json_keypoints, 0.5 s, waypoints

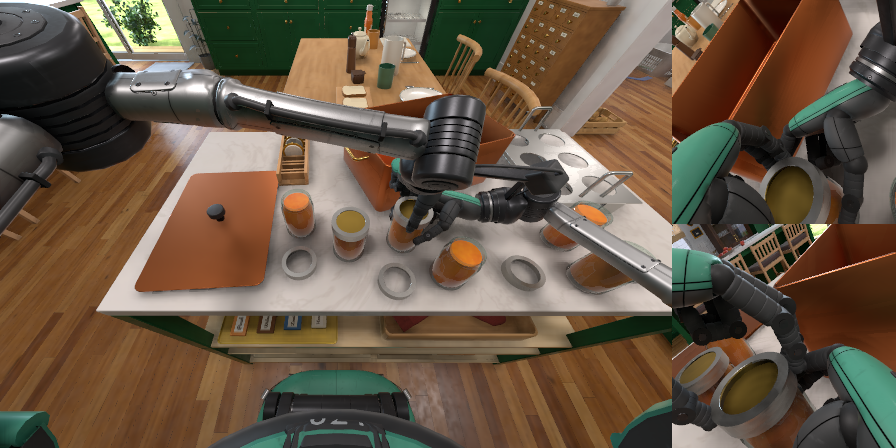R 424 -143 53, -45 78 -43, 86 50 0, 56, tips 15 12 125, 24 82 125, 6 84 125, -10 41 58, -21 41 52. L 423 -141 104, 0 1 -100, -96 28 0, 62, tips 15 -9 124, 24 -87 125, 7 -86 125, -10 -43 56, -22 -41 51. Base. Head 0 43. Camera 151 0 415, 61 0 -79, 0 -100 0
{"right": {"points": [478.3, -236.8, 105.0, 390.9, -162.6, 53.0, 456.7, -124.3, 52.9], "thumb": [15.3, 11.9, 124.5], "index": [23.9, 81.7, 125.2], "middle": [6.1, 84.3, 125.1], "ring": [-9.7, 40.9, 57.7], "little": [-21.5, 40.7, 52.5]}, "left": {"points": [423.0, -141.4, 224.1, 383.4, -129.1, 104.2, 462.5, -152.0, 104.1], "thumb": [15.3, -8.8, 124.3], "index": [24.1, -86.6, 124.9], "middle": [6.8, -85.8, 125.3], "ring": [-9.8, -42.8, 55.6], "little": [-21.7, -41.3, 50.6]}, "base": [0.0, 0.0, 0.000], "head": [0.002, 0.752]}

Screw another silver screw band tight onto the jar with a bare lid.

{"right": {"points": [478.6, -236.8, 104.9, 397.4, -159.0, 53.0, 450.5, -128.0, 52.9], "thumb": [18.1, 48.6, 115.3], "index": [22.6, 63.4, 122.2], "middle": [5.5, 65.0, 121.2], "ring": [-10.7, 42.6, 55.9], "little": [-21.5, 41.7, 50.5]}, "left": {"points": [422.0, -139.9, 223.3, 411.1, -108.3, 103.2, 433.4, -172.3, 103.4], "thumb": [16.2, -31.5, 121.3], "index": [23.2, -74.9, 124.3], "middle": [6.6, -75.2, 123.9], "ring": [-10.0, -42.6, 55.6], "little": [-21.1, -40.9, 51.6]}}
